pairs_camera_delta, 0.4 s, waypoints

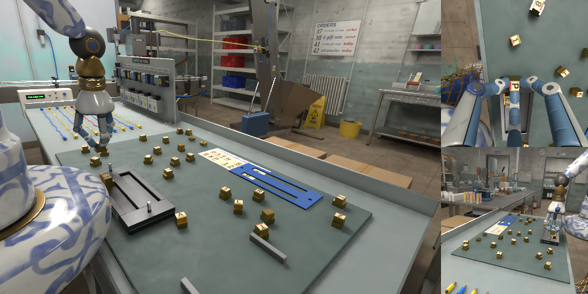R -334 -13 653, -11 90 42, 97 0 24, 15, tips 0 -17 146, 15 9 146, -11 6 145. Base. Camera 346, 4 -93 -35

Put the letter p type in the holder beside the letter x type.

position x=+0 y=+0 z=-1 rotation rx=+0.1 ry=+0.0 rz=+0.0 grip=-15 thumb thumb_x=+0 thumb_y=+8 thumb_z=-3 index index_x=-8 index_y=-9 index_z=-5 middle middle_x=+5 middle_y=-3 middle_z=-2 | base forward=-10 left=-87 turn_left=+0.0
